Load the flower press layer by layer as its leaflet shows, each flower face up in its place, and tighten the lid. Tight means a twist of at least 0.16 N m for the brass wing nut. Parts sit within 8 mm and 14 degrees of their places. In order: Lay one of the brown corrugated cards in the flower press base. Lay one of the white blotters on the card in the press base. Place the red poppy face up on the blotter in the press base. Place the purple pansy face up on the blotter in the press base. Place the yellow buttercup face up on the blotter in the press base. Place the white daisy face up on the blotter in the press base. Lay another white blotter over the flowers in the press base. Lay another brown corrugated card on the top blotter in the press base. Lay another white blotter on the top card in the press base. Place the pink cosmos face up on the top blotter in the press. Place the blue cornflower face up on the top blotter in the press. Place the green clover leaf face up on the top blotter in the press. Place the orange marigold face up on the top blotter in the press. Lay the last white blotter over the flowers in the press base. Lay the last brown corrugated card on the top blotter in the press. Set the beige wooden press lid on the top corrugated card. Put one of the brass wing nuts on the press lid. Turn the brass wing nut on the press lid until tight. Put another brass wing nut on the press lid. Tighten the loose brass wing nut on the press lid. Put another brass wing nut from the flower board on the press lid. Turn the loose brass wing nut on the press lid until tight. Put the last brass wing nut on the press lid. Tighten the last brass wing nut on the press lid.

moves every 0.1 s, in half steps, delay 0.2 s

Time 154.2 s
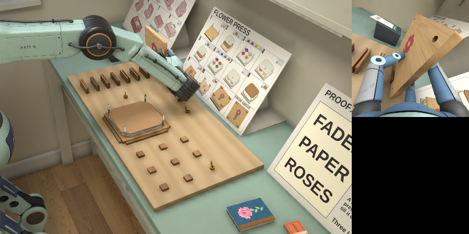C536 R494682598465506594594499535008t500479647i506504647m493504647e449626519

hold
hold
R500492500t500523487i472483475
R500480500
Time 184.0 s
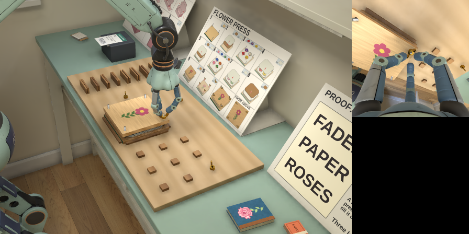C536 R497681511500600500570500428019t500482647i515509646m485509647e430564503

R502500501502386501500
R500500500500386500500
R501500498501386498500
R501500498501386498500
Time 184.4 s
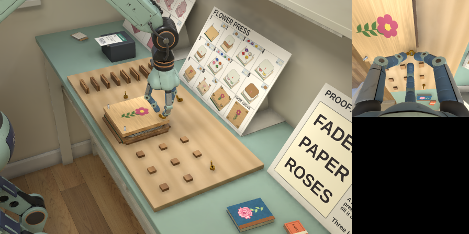C536 R497681512500600500600500506019t500482647i515509646m485509647e431564503

R501500498500386500500
R503500499500386500500
R504500497500386500500
R504500497500384500500
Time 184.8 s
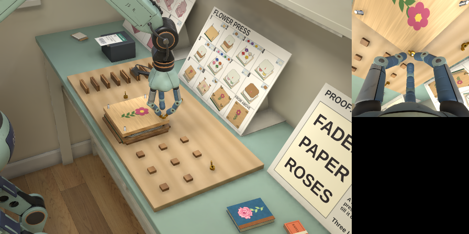C536 R498681511500600500561500579019t500482647i515509646m485509647e431564503

R505500498500384500500
R505500498501384498500
R506502501501386498500
R507504504501386498500
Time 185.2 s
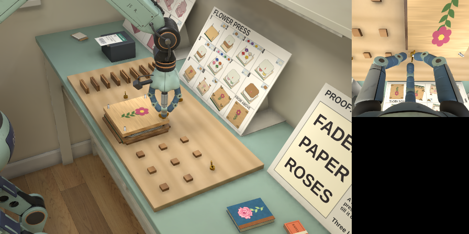C536 R499681511500600500479500598019t500482647i515509646m485509647e431565502

R506510506500388500500
R504516505500406500500
R502518505501428498500
R501512503501460498500
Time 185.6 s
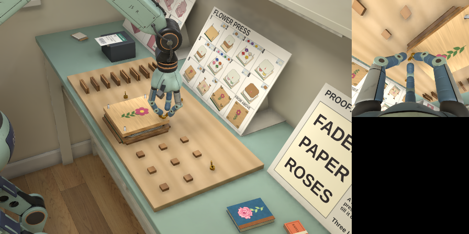C536 R500683511500600500414500551019t500482647i515509646m485509647e433567503

R500502500500486500500
R500500500
hold
R500500500500506500500
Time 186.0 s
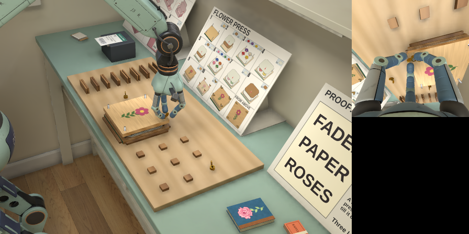C536 R500684512500600500404500527019t500482647i515509646m485509647e433567503

R499502497500528500500
R498506495500556500500
R497504494500586500500
R494502494499606502500
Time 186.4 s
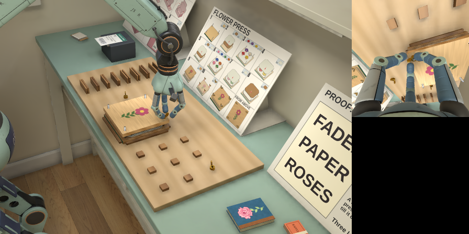C536 R500685512500600500409500540019t500482647i515509646m485509647e434568503

R493500496499614502500
R493500496500614500500
R492500498498614499500i500502500m501498499
R491500500499616502500
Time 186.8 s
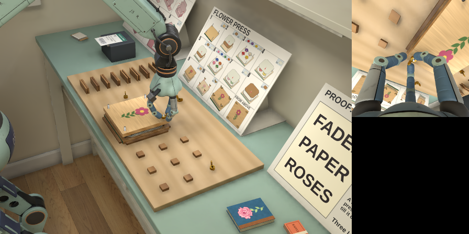C536 R499685511500600500464500593020t500482647i516507646m484510647e433567502

R492500502499614502500
R492500502499614502500i499503500m501497499
R493500505500614500500
R494500506500614500500
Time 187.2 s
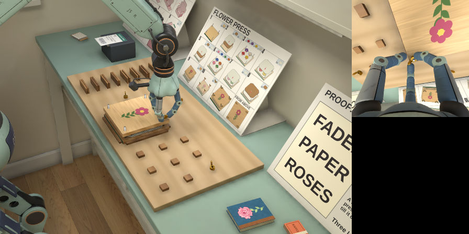C536 R497685511500600500547500588020t500482647i516508646m484510647e432566503

R496500507500614500500
R498500508500616500500i499503501
R500500509500614500500
R502500508500614500500
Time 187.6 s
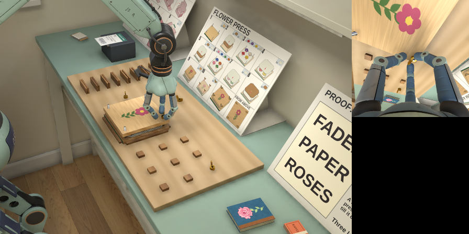C536 R496686512500600500598500521020t500482647i516508646m484509647e431565504

R504500509500616500500
R505500507500614500500
R506500506502616501500
R507500504502616501500
